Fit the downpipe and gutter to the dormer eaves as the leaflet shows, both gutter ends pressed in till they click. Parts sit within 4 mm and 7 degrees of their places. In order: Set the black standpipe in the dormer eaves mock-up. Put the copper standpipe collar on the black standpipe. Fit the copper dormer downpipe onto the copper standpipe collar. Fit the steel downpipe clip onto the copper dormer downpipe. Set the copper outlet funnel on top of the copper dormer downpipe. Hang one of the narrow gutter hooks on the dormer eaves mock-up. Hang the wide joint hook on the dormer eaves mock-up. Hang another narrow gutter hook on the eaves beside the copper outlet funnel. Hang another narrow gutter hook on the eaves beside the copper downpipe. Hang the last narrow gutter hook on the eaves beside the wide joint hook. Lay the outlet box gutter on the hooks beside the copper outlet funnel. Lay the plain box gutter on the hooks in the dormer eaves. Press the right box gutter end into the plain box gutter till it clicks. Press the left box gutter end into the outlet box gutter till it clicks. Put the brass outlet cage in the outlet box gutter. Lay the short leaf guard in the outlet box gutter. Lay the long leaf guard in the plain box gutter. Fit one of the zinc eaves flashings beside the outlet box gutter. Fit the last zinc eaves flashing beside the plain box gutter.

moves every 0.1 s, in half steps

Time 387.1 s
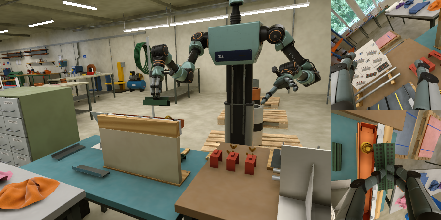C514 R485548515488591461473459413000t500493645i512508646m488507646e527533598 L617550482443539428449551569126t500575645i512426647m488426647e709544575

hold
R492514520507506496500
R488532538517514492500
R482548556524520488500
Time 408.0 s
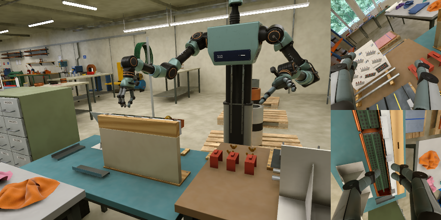C514 R441562544486596476446472421022t500479646i512519647m488519647e501525616 L616550483443539428448551569126t500575645i512426647m488426647e707544577

B502457501
B502447501
R492502508 B503439501
B503435501
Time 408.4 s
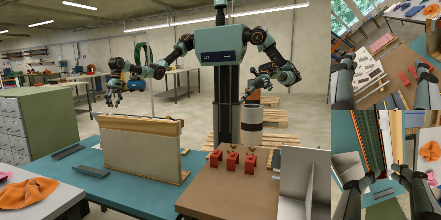C514 R418563556486596476446472421022t500479646i512519647m488519647e482525625 L593549495443539428448552568126t500575645i512426647m488426647e688545587

B503433502
B503434502
B504438501
B503442501
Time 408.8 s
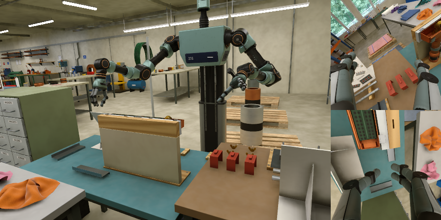C514 R394563567487596476446472420022t500479646i512519647m488519647e458525637 L570549507443539427448552568126t500575645i512426647m488426647e664544599

B502451501
B502462501
B502473501
B501486501
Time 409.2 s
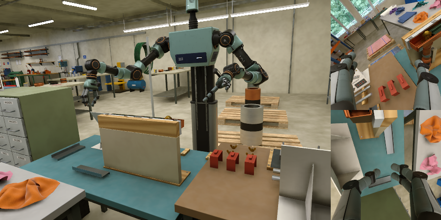C514 R381563573487596476446473420022t500479646i512519647m488519647e443525644 L556549514444539427448552568126t500575645i512426647m488426647e649544607

B502494500
B506491500
B513483500
B520472500
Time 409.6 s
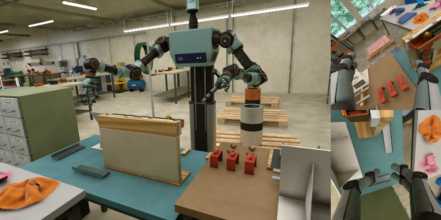C514 R380561572486596476447472420022t500479646i512519647m488519647e438525643 L555550512443539427447551568126t500575645i512426647m488426647e644544607

B526463500
B531455500
B535449500
B538446501
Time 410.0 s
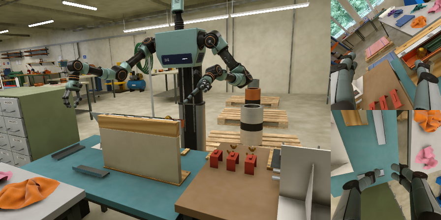C514 R352563570487596476446472420022t500479646i512519647m488519647e416525641 L528549510444539427448551568126t500575645i512426647m488426647e622545605

B540445501
B540445501
B539444500
B538446500
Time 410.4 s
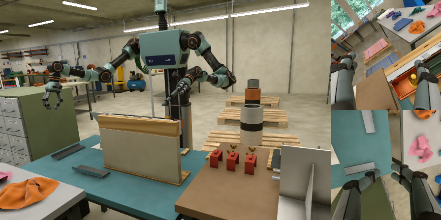C514 R324563566487596476447473420022t500479646i512519647m488519647e388525638 L500550506444539427448551568126t500575645i512426647m488426647e595544602

B535450500
B531456500
B526462500
B520472500
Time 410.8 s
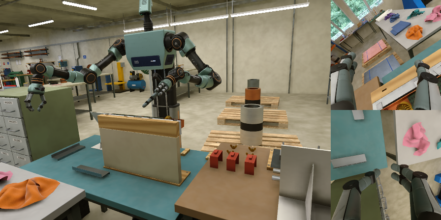C514 R304563564487596476447473420022t500479646i512519647m488519647e365525635 L479549505444539427448552568126t500575645i512426647m488426647e572544599

B514481501
B508490501
hold
hold
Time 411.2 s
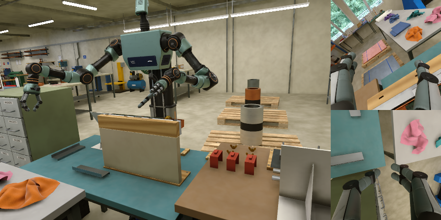C514 R298563563487596476447473420022t500479646i512519647m488519647e359525634 L474550504444539427448552568126t500575645i512426647m488426647e566544598

hold
hold
hold
hold
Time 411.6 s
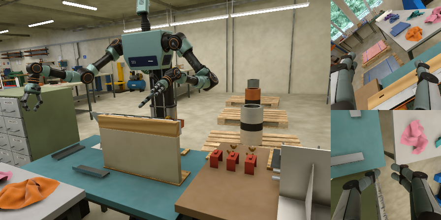C514 R299563563487596476447472420022t500479646i512519647m488519647e359525634 L474550504444539427448551568126t500575645i512426647m488426647e565544598

hold
hold
hold
hold
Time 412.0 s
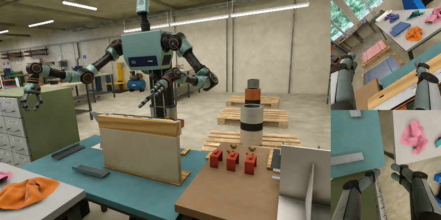C514 R299563563487596476447472420022t500479646i512519647m488519647e359525634 L474549504444539427448552568126t500575645i512426647m488426647e565544598

R503520512499510496500
R505544523499520494500
R508570539500532490500
R511582549499540488500
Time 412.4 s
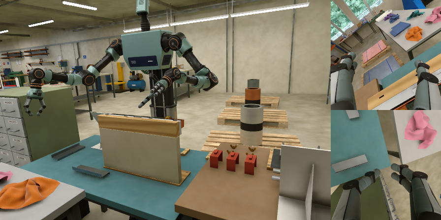C514 R300573568488597478433476430023t500479645i512519647m488519647e360529638 L474550504444539427448551568126t500575645i512426647m488426647e565544598

R515594558499546486500
R518598564499548486500
R520594565499550486500
R524592564499554486500
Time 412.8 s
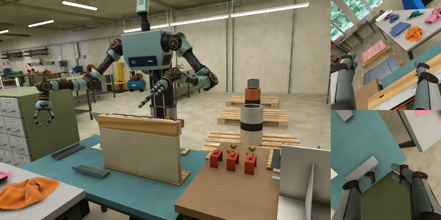C514 R303591579491598481413483454023t500479645i512519647m488519647e362537649 L474549504444539427448552568126t500575645i512426647m488426647e565544598

R525590566499558486500
R527592568497560488500
R527592568495560489500
R527594568494562491500
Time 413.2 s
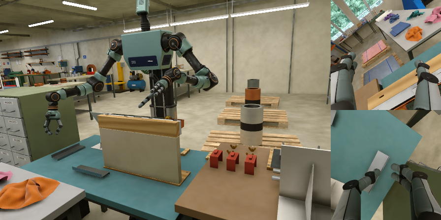C514 R308613594492598483400492500023t500479645i512519647m488519647e367543661 L474549504444539427448552568126t500575645i512426647m488426647e565544598

R527592568494562491500
R527590566492558492500
R525578558494548493500
R521564551495540495500
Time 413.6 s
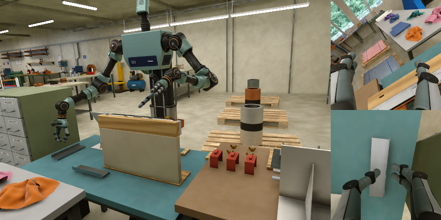C514 R313631607491598482408498538023t500479645i512519647m488519647e372547670 L474549504444539427448552568126t500575645i512426647m488426647e565544598

R516544537497528497500
R510526527498518498500
R505508511
R503502505
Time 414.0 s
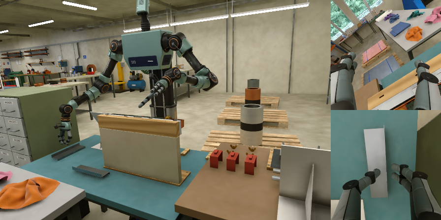C514 R315636611490598481412500548023t500479645i512519647m488519647e374548673 L474549504444539427448552568126t500575645i512426647m488426647e565544598

R502498502500500500500
R502498502
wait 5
R500498500
hold
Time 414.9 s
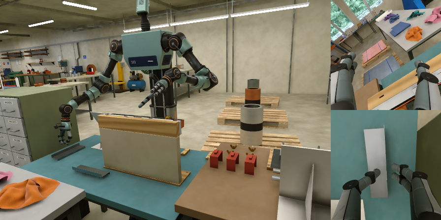C514 R315636611490598481412500548023t500479645i512519647m488519647e374548673 L474549504444539427448552568126t500575645i512426647m488426647e565544598

R500498500
hold
hold
R502516500t500504500i500496500m500496500
R500534500t500504499i500497499m500497499
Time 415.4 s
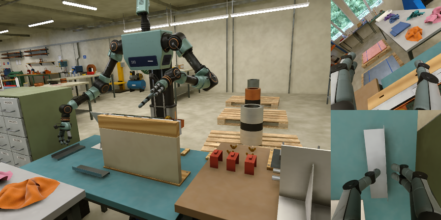C514 R315637611490598482412500548022t500480645i512519647m488519647e374548672 L474549504444539427448552568126t500575645i512426647m488426647e565544598

R500542498t500511496i500491497m500491497
R500536500t500503499i500498499m500498499
R502530500t500509497i500492498m500492498
R500524502t500497502i500502501m500502501
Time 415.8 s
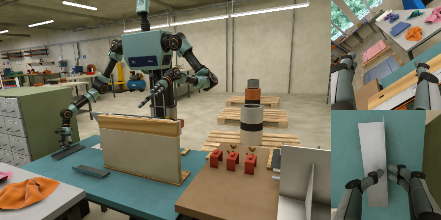C514 R315646611490598482412500548008t500487643i512513645m488513645e374548665 L474550504444539427448552568126t500575645i512426647m488426647e565544598

R500512502t500502500i500498500m500498500
Rt500495503i500504502m500504502
hold
Rt500501501i500498501m500498501
Rt500504500i500496500m500496500
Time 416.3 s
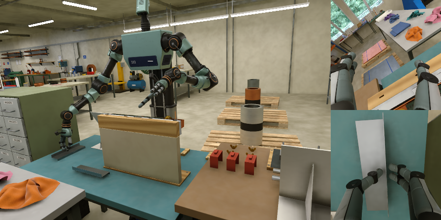C514 R315648611490598482412500548012t500485646i512514646m488514646e373548663 L474549504444539427448552568126t500575645i512426647m488426647e565544598

Rt500505500i500495500m500495500
Rt500505500i500495500m500495500
Rt500505500i500495500m500495500
Rt500505500i500495500m500495500
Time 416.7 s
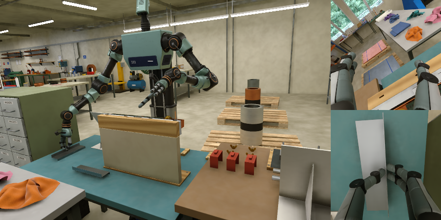C514 R315648611490598482412500548000t500491645i512509647m488509647e373548663 L474550504444539427448552568126t500575645i512426647m488426647e565544598

Rt500504499i500497499m500497499
Rt500512493i500490495m500490495
Rt500520487i500484491m500484491
Rt500523485i500482490m500482490
Ri500482491m500482491
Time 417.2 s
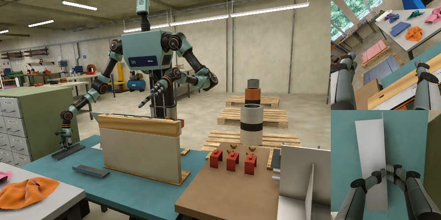C514 R315648611490598482412500548000t500493644i512506646m488506646e374548663 L474550504444539427448552568126t500575645i512426647m488426647e565544598

Rt500522487
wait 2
R500492502
R500476502
R500458502
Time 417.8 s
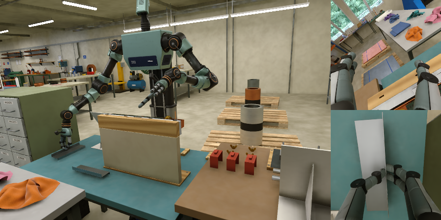C514 R315646611490598482412500548000t500494644i512506646m488506646e374548665 L474550504444539427448552568126t500575645i512426647m488426647e565544598

R500456502
R500462502
R502478502
hold
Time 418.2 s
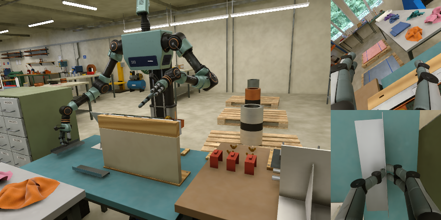C514 R315639611490598482412500548000t500494644i512506646m488506646e374548671 L474549504444539427448552568126t500575645i512426647m488426647e565544598

hold
hold
R486478493501496504500
R470458484500494508500
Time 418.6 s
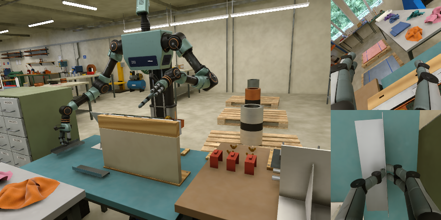C514 R314638610489598482412499548000t500494644i512506646m488506646e373548671 L474550504444539427448552568126t500575645i512426647m488426647e565544598

R454436475498490511500
R449428472501488512500
R448422468501488514500
R455428473501488514500
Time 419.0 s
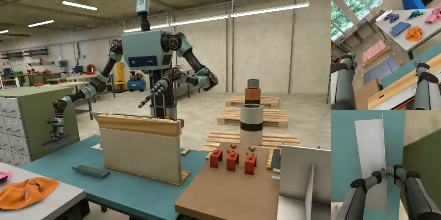C514 R303624604482596481409491541000t500494644i512506646m488506646e369545669 L474549504444539427448552568126t500575645i512426647m488426647e565544598

R467444479500492510500
R477462489499494506500
R489478494
hold
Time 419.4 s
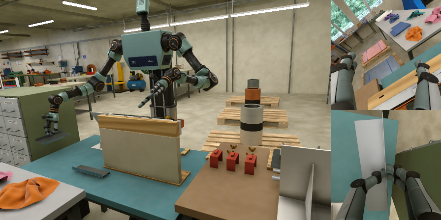C514 R298616601478595480408486536000t500494644i512506646m488506646e366543668 L474549504444539427448552568126t500575645i512426647m488426647e565544598

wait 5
R502498502
hold
hold
B500500502
B498498508
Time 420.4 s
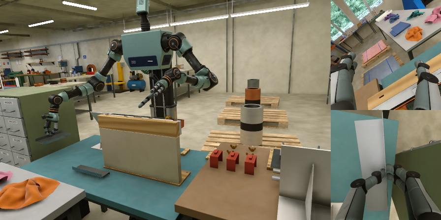C514 R298616601478595480408486536000t500494644i512506646m488506646e366543668 L475549504444539427448552568126t500575645i512426647m488426647e565544598

B496496517
B494494528
B493493537
B491491545
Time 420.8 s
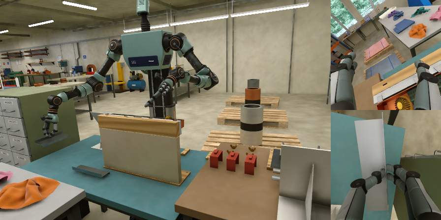C514 R301616591479595478405486529000t500494644i512506646m488506646e365543663 L485549507450539423443552564126t500575645i512426647m488426647e568544608

B489489552
B488487560
B487485568
B486484574
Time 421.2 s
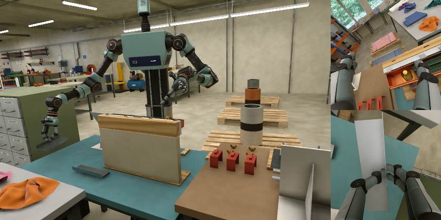C514 R312616569483595475402486513000t500494644i512506646m488506646e363543651 L507550517463539416433551553126t500575645i512426647m488426647e573544631

B485483579
B484483582
B484482584
B483481586
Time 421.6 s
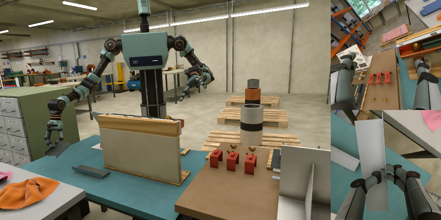C514 R333616543490595472401486490000t500494644i512506646m488506646e363543633 L535549537483539409422551536126t500575645i512426647m488426647e572544662

B483481587
B484482585
B485483582
B485483579
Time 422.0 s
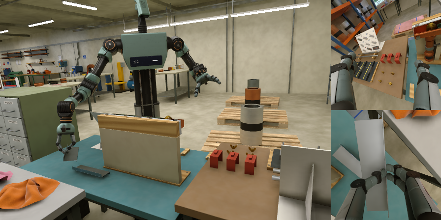C514 R358616523496595470406486469000t500494644i512506646m488506646e368543616 L556549561503539408416552519126t500575645i512426647m488426647e564544695

B485484576
B486485569
B488487563
B489488558
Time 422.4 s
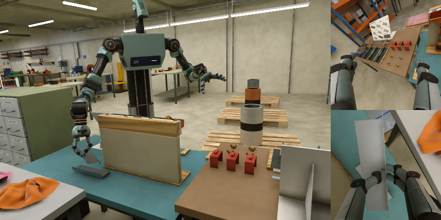C514 R385616509502595470415486450000t500494644i512506646m488506646e376543603 L571549588523539411414551500126t500575645i512426647m488426647e551544721

B490489551
B491491543
B493493534
B495495523
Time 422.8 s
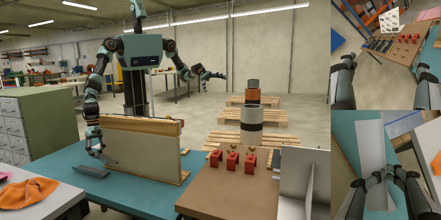C514 R406616503507595471423486437000t500494644i512506646m488506646e382543595 L578549609536539415415552488126t500575645i512426647m488426647e540544735

B497497514
hold
hold
hold
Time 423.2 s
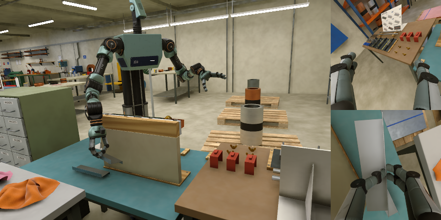C514 R410616502508595471425486435000t500494644i512506646m488506646e383543594 L579549613538539416416552485126t500575645i512426647m488426647e537544737

hold
hold
R496480498
R494458492500500497500
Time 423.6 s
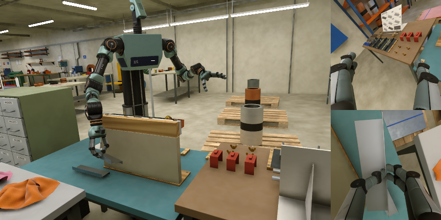C514 R410615502508595471425486435000t500494644i512506646m488506646e382543594 L579549613538539416416552485126t500575645i512426647m488426647e538544737

R494430487499500496500
R493410485499498496500
R494394490499496496500
R498380494500494494500
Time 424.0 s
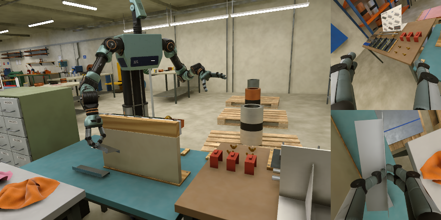C514 R409601499510595470425488435000t500494644i512506646m488506646e375538591 L579550613538539416416552485126t500575645i512426647m488426647e538544737

R504378505502490496500
R512378511502488499500
R526384512500490497500
R543388511499492496500
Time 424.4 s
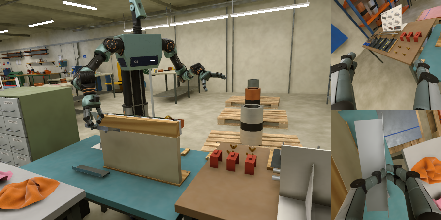C514 R411573500514595471430489430000t500494644i512506646m488506646e368530587 L578549613538539416416552485126t500575645i512426647m488426647e538544737

R570418499500494494500
R593440487503498495500
R604450493509496498500
R609448508513492502500
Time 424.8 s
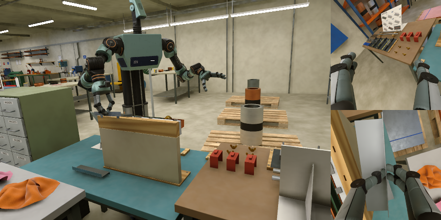C514 R429559499518595474432493427000t500494644i512506646m488506646e384531580 L578549613538539416416552485126t500575645i512426647m488426647e537544737

R609462518512488505500
R612480518510488502500
R615498518508486501500
R620506519506486500500
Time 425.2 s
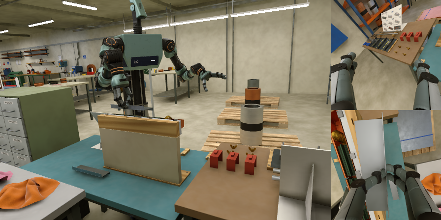C514 R452555502518597484439498421000t500494644i512506646m488506646e409531576 L579549613538539416416552485126t500575645i512426647m488426647e538544737

R617510521504484502500
R614512524501484502500
R595514522500486503500
R572518520500488503500
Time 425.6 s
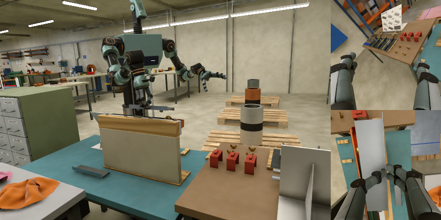C514 R476558506518598488448499415000t500494644i512506646m488506646e429529579 L579550613538539416416551485126t500575645i512426647m488426647e538544737

R537522510500492500500
R510522502
R494516500
hold
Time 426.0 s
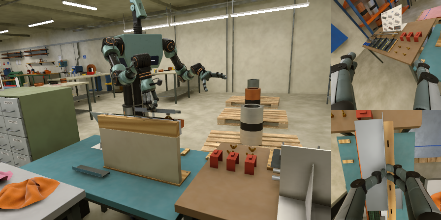C514 R481563508518598488451498413000t500494644i512506646m488506646e432529580 L579550613538539416416551485126t500575645i512426647m488426647e538544737

hold
R500496503t500521488m500481490
hold
hold
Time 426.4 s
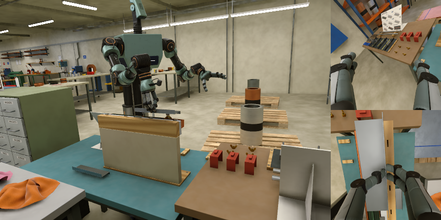C514 R481563508518598488451498413000t500494644i512506646m488506646e432529580 L579550613538539416416551485126t500575645i512426647m488426647e538544737

hold
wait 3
R497496500
hold
hold
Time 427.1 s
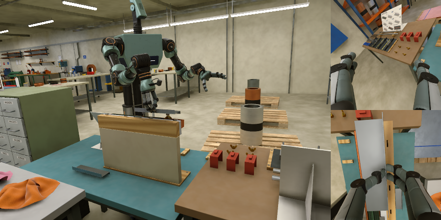C514 R481562507518598488451498413000t500493644i512506646m488506646e432529580 L579550613538539416416551485126t500575645i512426647m488426647e538544737

hold
R491502489
R486506478
R485508473
